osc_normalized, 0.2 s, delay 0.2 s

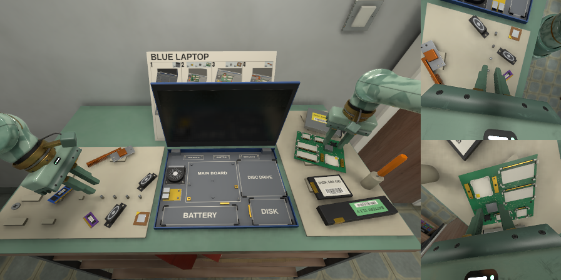R 553 -414 53, 0 0 -100, 39 92 0, 34. L 390 301 81, 0 -41 -91, -100 1 0, 16. Base. Head -1 47. Camera 151 -1 508, 68 -1 -73, -1 -100 0

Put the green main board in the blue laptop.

[0.013, 0.001, -0.048, 0.000, 0.000, 0.000, 0.38, 0.000, 0.000, 0.000, 0.000, 0.000, 0.000, 0.71, 0.000, 0.000, 0.000, 0.000, 0.000]
